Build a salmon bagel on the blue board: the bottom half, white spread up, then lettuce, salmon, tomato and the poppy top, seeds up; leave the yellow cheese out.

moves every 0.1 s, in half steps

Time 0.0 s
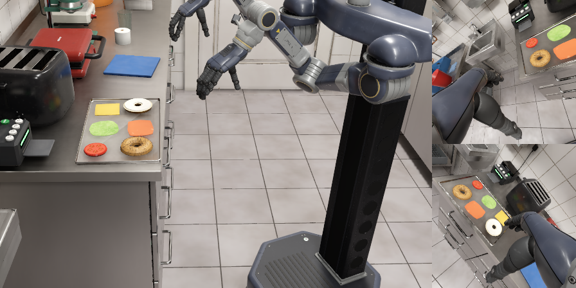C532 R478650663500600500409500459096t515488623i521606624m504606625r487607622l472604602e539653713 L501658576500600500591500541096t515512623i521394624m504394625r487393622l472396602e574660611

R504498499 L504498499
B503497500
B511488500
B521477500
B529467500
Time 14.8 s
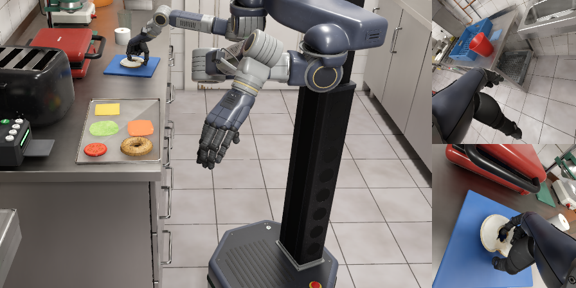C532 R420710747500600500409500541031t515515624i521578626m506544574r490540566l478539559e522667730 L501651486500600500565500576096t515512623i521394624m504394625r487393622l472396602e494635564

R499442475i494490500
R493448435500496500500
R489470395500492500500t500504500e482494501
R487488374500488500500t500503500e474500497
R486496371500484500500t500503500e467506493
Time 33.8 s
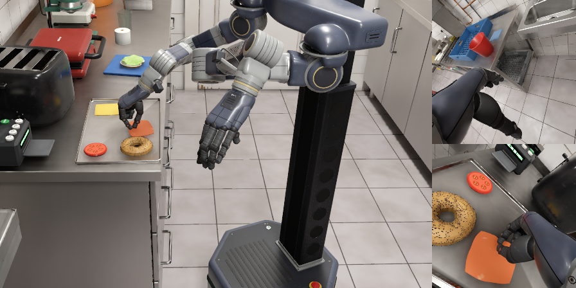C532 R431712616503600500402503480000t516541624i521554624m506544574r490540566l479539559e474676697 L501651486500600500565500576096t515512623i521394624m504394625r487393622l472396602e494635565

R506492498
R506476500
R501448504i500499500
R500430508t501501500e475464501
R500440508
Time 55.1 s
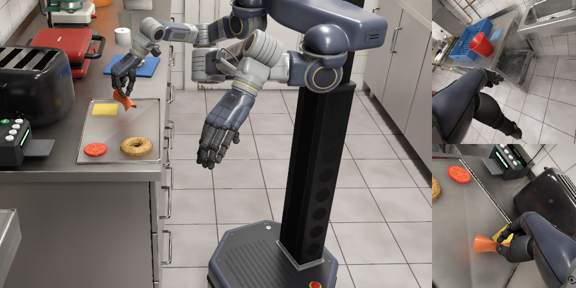C532 R422697644500600500411500455000t517540624i522556626m506544574r490540566l479539559e489669717 L501651486500600500565500576096t515512623i521394624m504394625r487393622l472396602e494635565

hold
R500494534500504500500
R497488572500510500500
R496482604500522500500e554492532
R495482623500532500500e558490533
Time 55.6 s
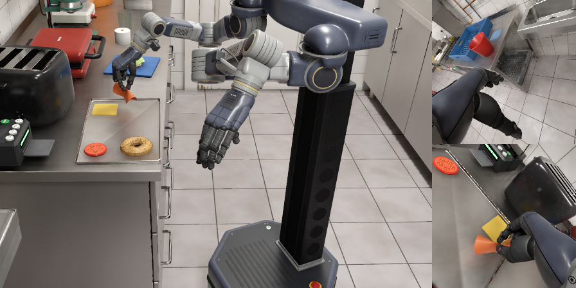C532 R421695658500600500407500462000t517540624i522556626m506544574r490540566l479539559e497669722 L501651486500600500565500576096t515512623i521394624m504394625r487393622l472396602e494635565

R494484631500540500500e556494527
R494488631502544499500e550496520
R492490632502548499500e542494514
R492494632502550499500e535494512
R494496631502548501500e528494510
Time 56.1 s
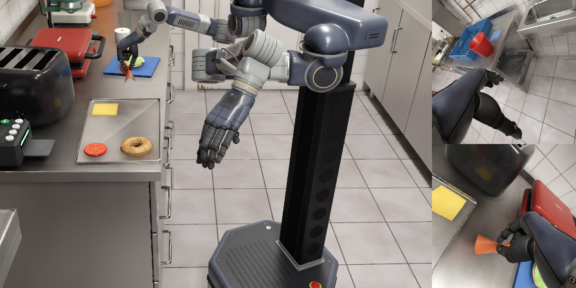C532 R418692694501600500400501504000t516540624i522556626m506544574r490540566l479539559e510667728 L501651486500600500565500576096t515512623i521394624m504394625r487393622l472396602e494635565

R494494631501546502500e521492508
R492494632500542500500e515488508
R492496632502534499500e509486508
R494496631502522501500e507484508
R494498625502512501500e502484508
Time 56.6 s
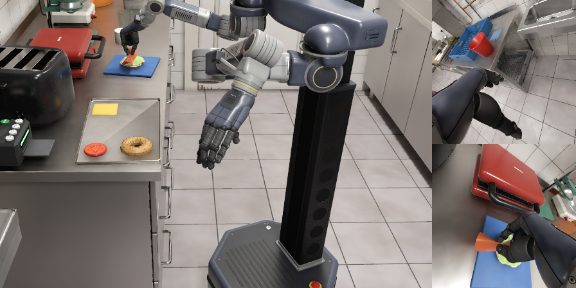C532 R416692728500600500407501537000t516540624i522556626m506544574r490540566l479539559e515664730 L501651486500600500565500576096t515512623i521394624m504394625r487393622l472396602e494635565

R497506601e497490503
R498518570e496500499
R498528536e499510496
R502532512e500516494
R502520501e501510496
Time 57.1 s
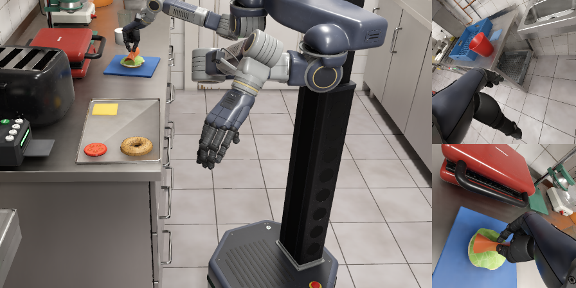C532 R414698748500600500408500539000t516540624i522556626m506544574r490540566l479539559e514664730 L501651486500600500565500576096t515512623i521394624m504394625r487393622l472396602e494635564

hold
R503498497500502500500
R503498497
hold
Rt500496500i499504500m500495500r500495500l501496501
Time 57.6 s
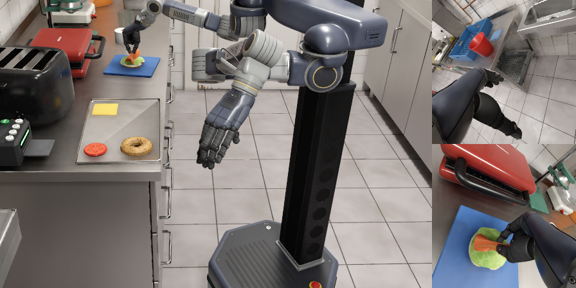C532 R414698748500600500409500540000t516540624i522556626m506544574r490540566l479539559e515665730 L501651486500600500565500576096t515512623i521394624m504394625r487393622l472396602e494635564

Rt499481500i499508500m499498505r500499506l501499506
Rt498474501i499508500m499504510r499502509l500501508
Rt497471500i499508500m499504510r499502510l498501509
Rt498480500i500510500m500505510r499503510l498502509
Ri500511500m500506510r499504510l498503508
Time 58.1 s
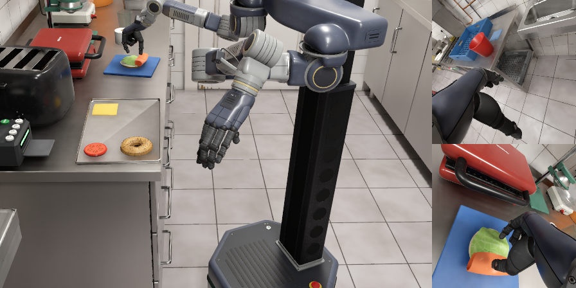C532 R414698748500600500408500540031t513510625i520567626m505545586r489540578l478538570e515665730 L501651486500600500565500576096t515512623i521394624m504394625r487393622l472396602e494635564

Ri500512500m500507510r499505510l499504508
Ri501513500m499508510r500506510l500505508
Ri501513500m500509509r500507509l500506508
Ri500510499m500510509r500508509l500507508
Rm500511508r500509509l500505506
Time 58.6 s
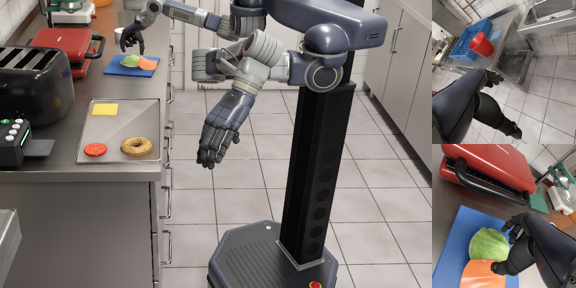C532 R414698748500600500408500540053t513505625i521587626m505559603r488551595l477548584e514665730 L501651486500600500565500576096t515512623i521394624m504394625r487393622l472396602e494635564

Rm499512507r500510508l500504505
Rm499511507r500511508l500502504
Rt500502500i500498500m499502505r499506506l500498503
Rt501511500i500486501m500492502r500492502l501494501
Rt501510500i502492502m500492503r500492502l501494501
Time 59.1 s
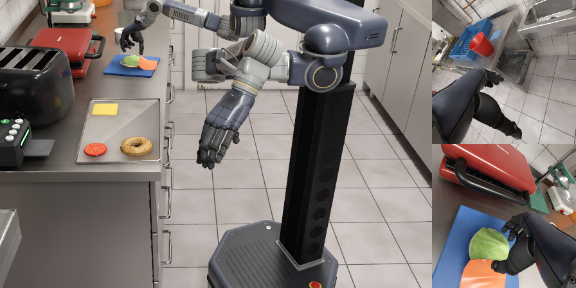C532 R414698748500600500408500540047t514511625i521581626m504565611r488557605l477546589e514665730 L501651486500600500565500576096t515512623i521394624m504394625r487393622l472396602e494635564

Ri502492502m500492502r500492502l501497502
Ri501491501m500492502r500492501l501500503
Ri499489500m500492501r501493501l500501504
Ri499488499m500492501r501495502l500501504
Ri499487499m500493501r500499503l499501504
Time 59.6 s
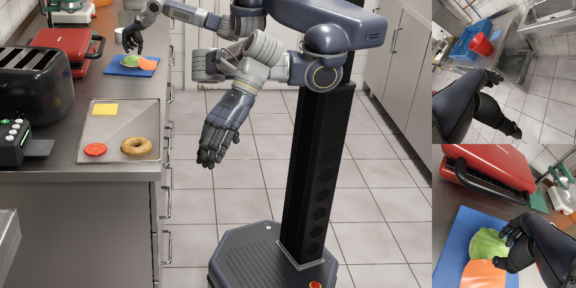C532 R414698748500600500408500540029t514516625i522566627m504553615r489547608l478545595e514665730 L501651486500600500565500576096t515512623i521394624m504394625r487393622l472396602e494635564

Ri499489498m500496502r500501504l499502504
Rm500499503r500503505l499503504
Rm500502504r500503505l499503504
Ri500499500m500503504r499503504l499503504
Rm500503504r499504504l499503503
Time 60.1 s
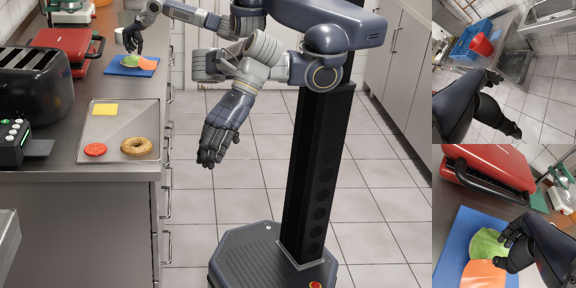C532 R414698748500600500408500540024t514516625i521557625m504553620r488551615l476550601e514665730 L501651486500600500565500576096t515512623i521394624m504394625r487393622l472396602e494635564

Rm500503504r499504504l499503503
R518498499502492506500m500503504r500504504l499503503
R540498494503482516500m500503503r500503504l499503503e551552481
R553496490504478522500r500503503l499503503e543610441
R562496492506472527500l499503503e518642401
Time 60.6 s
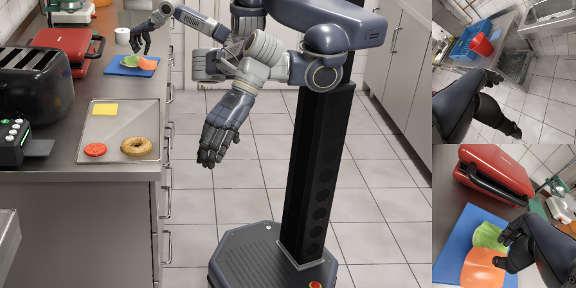C532 R422698747487599502405487527026t514516625i521557625m504557625r488557621l474555606e522677724 L501651486500600500565500576096t515512623i521394624m504394625r487393622l472396602e494635564

R572502495507466531500l499503502e507630385
R568514496506470527500l499504502e503590401
R551526495505480517500e503554426
R530526497503490510500e501528456
Rl500501501e499512484
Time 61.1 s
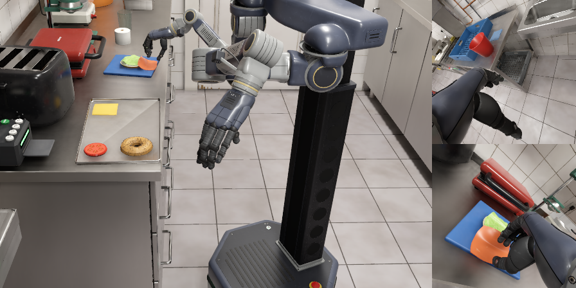C532 R434703746469595503405468508026t514516625i521557625m504557625r488557621l473559609e524699700 L501651486500600500565500576096t515512623i521394624m504394625r487393622l472396602e494635565

R504502499
hold
hold
hold
R503520497499500498500e493508485
R505540494e489516470
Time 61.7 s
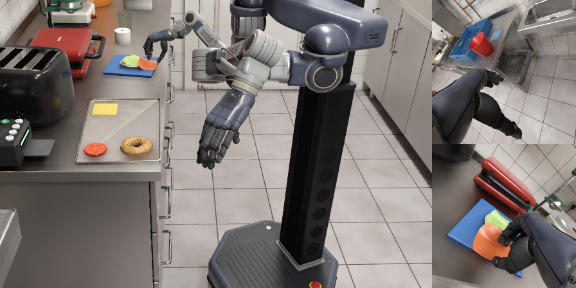C532 R435706746470595502405470508026t514516625i521557625m504557625r488557621l473560609e523701699 L501651486500600500565500576096t515512623i521394624m504394625r487393622l472396602e494635565

R504538493499502498500e491514469
R503524497501502498500e492510480
R506512498e492506488
Re493504492
R510496499
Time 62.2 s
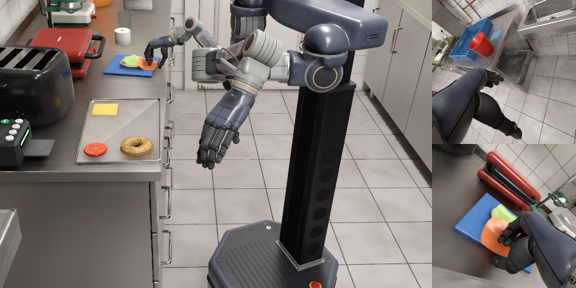C532 R435711745471596503405471509026t514516625i521557625m504557625r488557621l473560609e521703694 L501651486500600500565500576096t515512623i521394624m504394625r487393622l472396602e494635565

R514498498e495504491
R514498498e492504488
R512498498e493504492
hold
hold
hold
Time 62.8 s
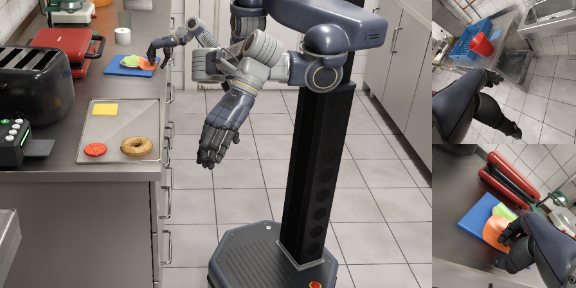C532 R438711745471596503405471509026t514516625i521557625m504557625r488557621l473560609e520704691 L501651486500600500565500576096t515512623i521394624m504394625r487393622l472396602e494635565

R498496499
R492496500500502500500e487498500
R490496501e482498497
R492500500e487500498
R496504499e491502497
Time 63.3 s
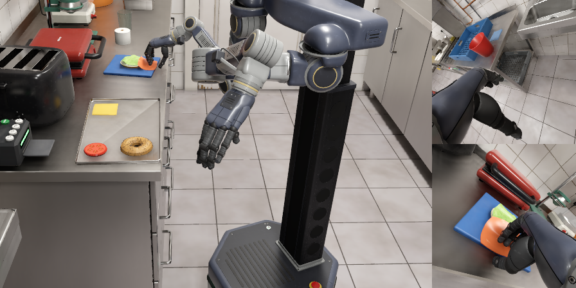C532 R435711746471596503405471510026t514516625i521557625m504557625r488557622l473560609e518704691 L501651486500600500565500576096t515512623i521394624m504394625r487393622l472396602e494635565

R500506500e491502492
hold
Rt500500499
Rt500498500
Rt500496500
Rt500499500
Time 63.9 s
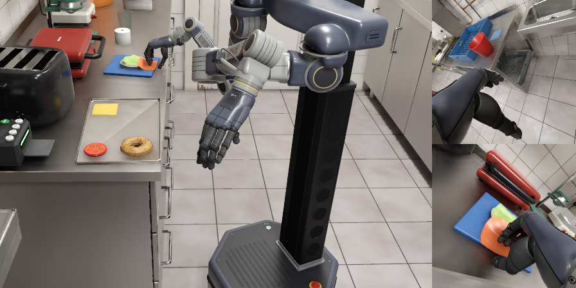C532 R435711746471596503405471510027t514515624i521557625m504557625r488557622l473560609e516704690 L501651486500600500565500576096t515512623i521394624m504394625r487393622l472396602e494635565

R502502499498500492500t500501500
R500502500498500486500t500499500
R502502499499500490500t500501500e483494505
R506502498
R510502497499500498500
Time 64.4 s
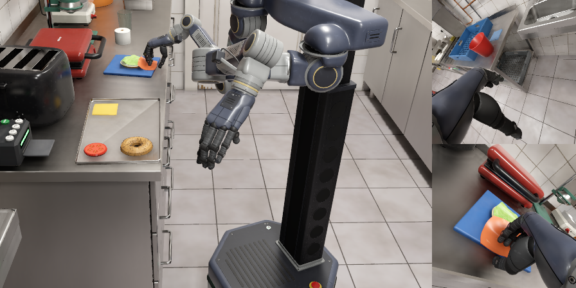C532 R435711746477597502403477510027t514516624i521557626m504558625r488557622l473560609e514703692 L501651486500600500565500576096t515512623i521394624m504394625r487393622l472396602e494635565

R512502498
R514504498m500499500
R514504498
hold
hold
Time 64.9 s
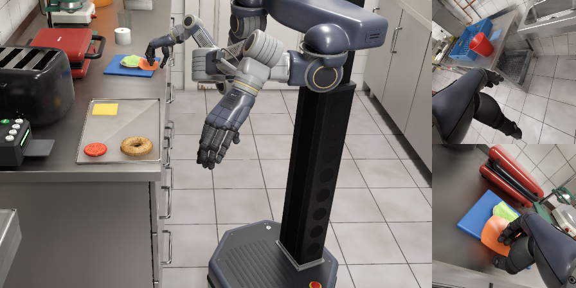C532 R437711745477597502403477510028t514516624i521558626m504559626r488557622l473560609e515703691 L501651486500600500565500576096t515512623i521394624m504394625r487393622l472396602e494635565

hold
R508504500499500504500
R510504499499500511500
R512504498500500513500
R512504498501500510500e501510477
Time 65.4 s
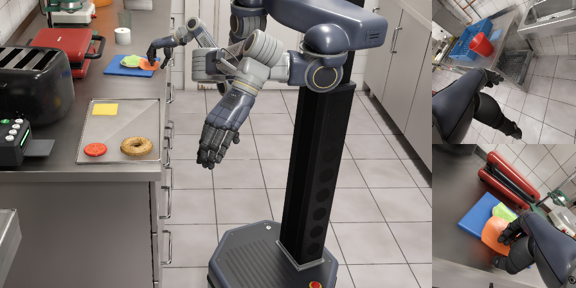C532 R438711745470595503405470510028t514516624i521557626m504560626r488557621l473560609e516705688 L501651486500600500565500576096t515512623i521394624m504394625r487393622l472396602e494635565

R508504500500500506500
Rt500499500
Rt500498500
Rt500496501
Rt501509501
Rt502517501
Rt502516500
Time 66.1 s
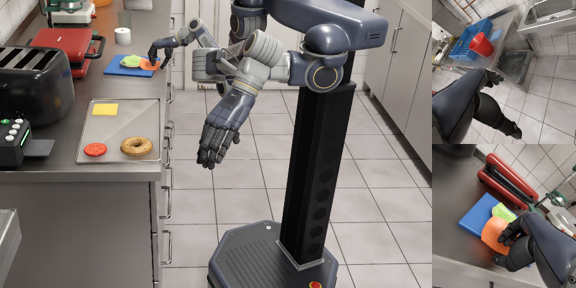C532 R439711745468595502406468510019t515524625i521557626m504558625r488557622l473560609e516705687 L501651486500600500565500576096t515512623i521394624m504394625r487393622l472396602e494635565

hold
hold
hold
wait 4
R504502499499500490500
R504500499499500482500
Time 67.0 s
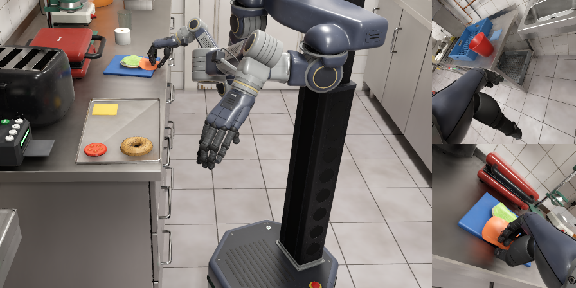C532 R439711745469595502406469510010t516532625i521557626m504558625r488557622l473560609e515705688 L501651486500600500565500576096t515512623i521394624m504394625r487393622l472396602e494635565

R504500499499500477500
R504500499497500478500
R504502499498500486500
hold
hold
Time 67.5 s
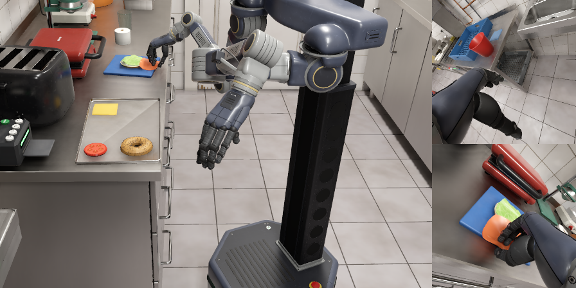C532 R439711745484599502402484510011t516532625i521558626m504559626r488557622l473560609e513703692 L501651486500600500565500576096t515512623i521394624m504394625r487393622l472396602e494635565

Rt501512498i500496499m500496500
Rt501511498
hold
R506504500
hold
Rm500497499
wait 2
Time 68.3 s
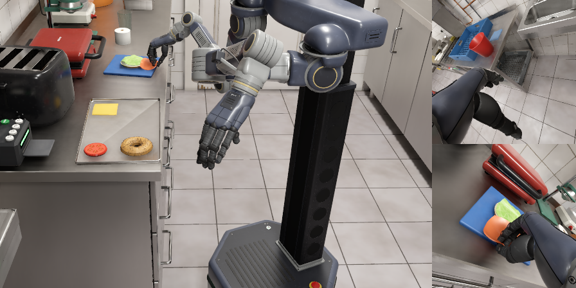C532 R439711745484599502402484509001t517541624i521557626m504557626r488557622l473560609e513703692 L501651486500600500565500576096t515512623i521394624m504394625r487393622l472396602e494635565

hold
R504494499
R502482499
R496464501
R490450501
R482442501
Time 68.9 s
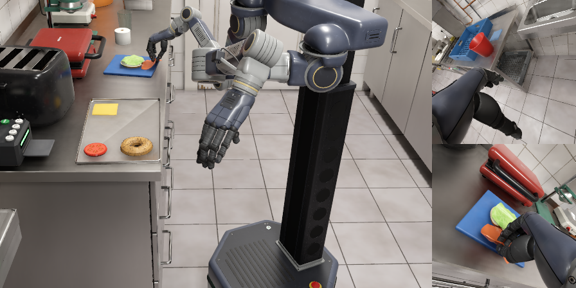C532 R438704745484599502402484510000t517541624i521557626m504555625r488557622l473560609e511701695 L501651486500600500565500576096t515512623i521394624m504394625r487393622l472396602e494635565

R473438502499502498500
R465440502
R461444503
R463450503
R467458502
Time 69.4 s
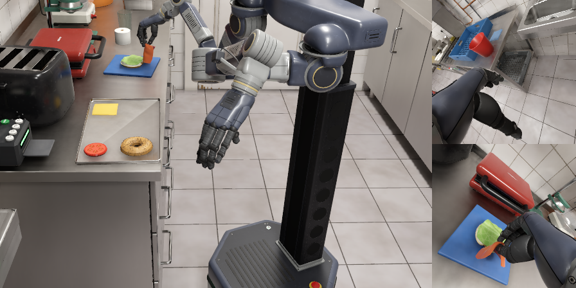C532 R428689746485599501402485511000t517541624i521557626m504555625r488557622l473560609e502692704 L501651486500600500565500576096t515512623i521394624m504394625r487393622l472396602e494635565

R482476501
hold
hold
hold
hold
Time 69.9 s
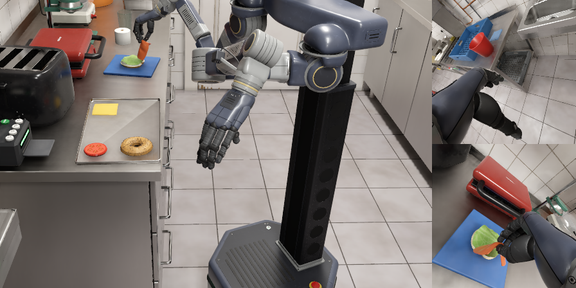C532 R426686747485599501402485511000t517541624i521557626m504555625r488557622l473560609e500690706 L501651486500600500565500576096t515512623i521394624m504394625r487393622l472396602e494635564

hold
hold
hold
hold
hold
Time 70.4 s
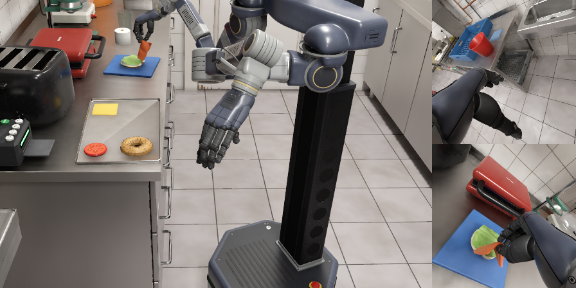C532 R426686747485599501402485511000t517541624i521557626m504555625r488557622l473560609e500690706 L501651486500600500565500576096t515512623i521394624m504394625r487393622l472396602e494635564

hold
hold
hold
hold
hold
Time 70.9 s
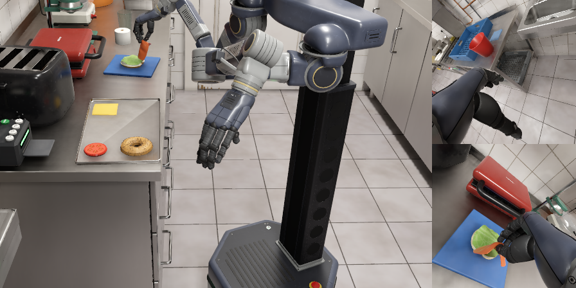C532 R426686747485599501402485511000t517541624i521557626m504555625r488557622l473560609e500690706 L501651486500600500565500576096t515512623i521394624m504394625r487393622l472396602e494635564

hold
hold
hold
hold
hold
